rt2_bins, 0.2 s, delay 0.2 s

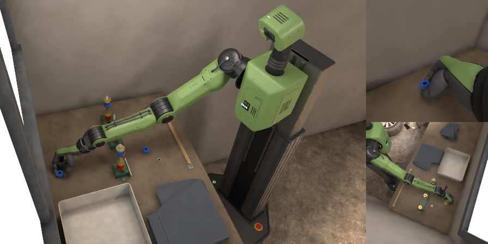R 750 -377 817, 53 28 -80, 47 -88 0, 14, tips 15 26 124, 15 66 125, 6 43 72, -10 40 64. Base. Camera 1037 522 2109, -50 -47 -73, -76 64 11

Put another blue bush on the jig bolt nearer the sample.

0 128 128 140 128 128 126 255 128 128 128 128 128 128 128 128 127 128 128 127 128 128 128
